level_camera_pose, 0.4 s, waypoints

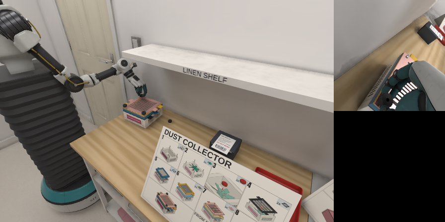R -183 533 1014, 0 100 0, 90 0 -43, 17, tips 14 33 123, 24 64 125, 6 65 125, -10 42 57, -22 42 51. Base. Camera 647, -1 55 83, 100 1 0
R454633503500600500590500457017t500500500i500500500m500500500r500500500l500500500 B500500500

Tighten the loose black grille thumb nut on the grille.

R454633503500600500596500527027t500495500i500505500m501505500l500500501
